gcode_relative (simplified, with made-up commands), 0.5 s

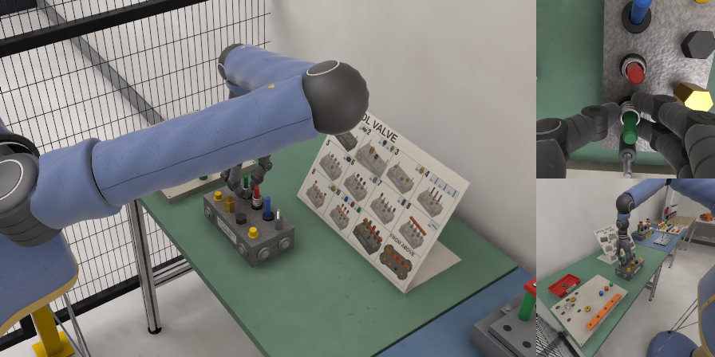R 637 -164 80, 0 0 -100, -99 12 0, 10, tips 0 -16 176, 15 15 178, -15 17 178. Base. Camera -191 -1191 1174, 51 59 -63, 75 -66 0

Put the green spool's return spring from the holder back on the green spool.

G91 G1 X0.2 Y0.0 Z-0.3 A0.0 B0.0 C0.0 S14.6
M100 (thumb) 0.0 -12.4 3.7
M100 (index) 0.0 9.4 2.0
M100 (middle) 0.0 10.1 2.3
